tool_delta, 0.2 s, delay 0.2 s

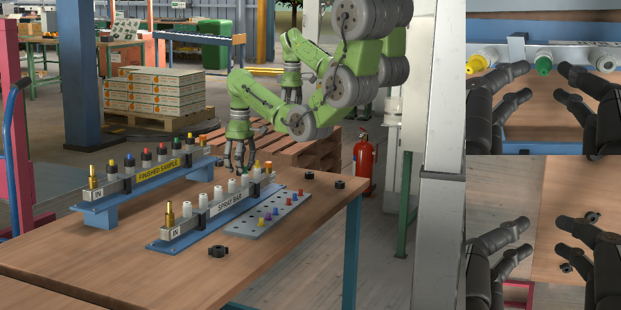R 209 429 2232, 0 100 0, -35 0 -94, 28, tips 18 -22 147, 18 21 147, -18 21 147, -18 -21 147. L 22 522 1838, 0 100 0, -50 0 -87, 29, tips 18 23 147, 18 -23 147, -18 -21 147, -18 21 147. Base. Camera 633, 0 26 97, 100 0 0

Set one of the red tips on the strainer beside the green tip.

R500500500500500500501t500500500i500500500m500500500r500500500 L501499485500500500501t500500500i500499500m500498500r500502500 B500500500
